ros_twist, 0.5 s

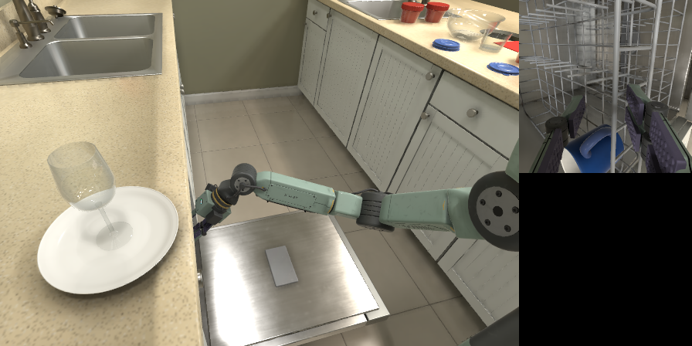R 606 507 601, -1 71 -71, 0 -71 -71, 45. Camera 67 442 1288, 72 -20 -67, -24 -97 3

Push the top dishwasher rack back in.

twist: {linear: {x: -0.001, y: 0.116, z: -0.001}, angular: {x: 0.00, y: 0.00, z: 0.00}}
gripper: {position: 0.045}
